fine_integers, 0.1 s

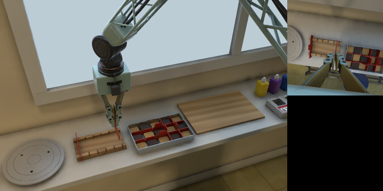R 685 497 129, 3 2 -100, 0 -100 -2, 2. Camera -145 655 873, 76 -26 -60, -33 -94 -1
68523,49655,12925,-31186,50,-481,211

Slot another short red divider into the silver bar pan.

67762,44577,12925,-31443,40,-555,7
